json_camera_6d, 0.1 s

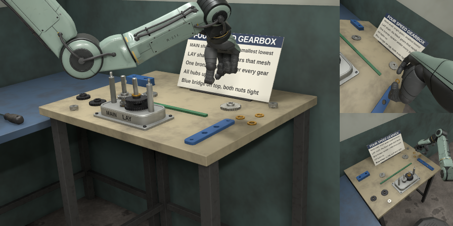R 130 -89 1379, -6 92 38, 45 -31 84, 17, tips 23 31 129, 23 81 131, 8 53 89, -13 48 80. Base. Camera 494, -6 -95 -32
{"arm": {"position": [0.130, -0.089, 1.379], "rotation": [-0.892, -0.223, 0.394, 0.448, -0.311, 0.838], "gripper": 0.017, "thumb": [0.023, 0.031, 0.129], "index": [0.023, 0.081, 0.131], "middle": [0.008, 0.053, 0.089], "ring": [-0.013, 0.048, 0.080]}, "base": [0.000, 0.000, 0.000]}

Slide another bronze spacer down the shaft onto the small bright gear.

{"arm": {"position": [0.175, -0.057, 1.374], "rotation": [-0.872, -0.219, 0.437, 0.487, -0.309, 0.817], "gripper": 0.017, "thumb": [0.023, 0.031, 0.128], "index": [0.023, 0.081, 0.131], "middle": [0.008, 0.053, 0.089], "ring": [-0.013, 0.048, 0.080]}, "base": [0.000, 0.000, 0.000]}
